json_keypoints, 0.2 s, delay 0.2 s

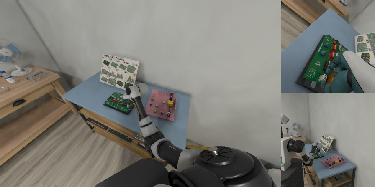R 564 -167 55, 1 0 -100, 80 59 1, 12, tips 15 28 124, 15 67 126, 7 43 71, -10 41 64, -21 39 58. Base. Head -26 41. Camera 85 -40 636, 65 -33 -68, -43 -90 1
{"arm": {"points": [563.2, -167.9, 175.0, 551.1, -176.8, 54.8, 576.5, -158.0, 55.1], "thumb": [15.1, 28.0, 123.8], "index": [15.0, 66.6, 125.7], "middle": [6.5, 42.5, 70.9], "ring": [-9.7, 41.2, 63.8], "little": [-21.0, 39.3, 58.2]}, "base": [0.0, 0.0, 0.000], "head": [-0.450, 0.720]}

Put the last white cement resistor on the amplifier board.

{"arm": {"points": [525.0, -224.4, 207.0, 513.5, -234.0, 86.9, 537.6, -213.5, 87.1], "thumb": [15.2, 27.8, 123.9], "index": [14.9, 66.1, 125.7], "middle": [6.6, 43.5, 74.1], "ring": [-9.7, 40.0, 65.6], "little": [-20.6, 39.4, 59.5]}, "base": [-0.2, -0.1, 0.000], "head": [-0.448, 0.721]}
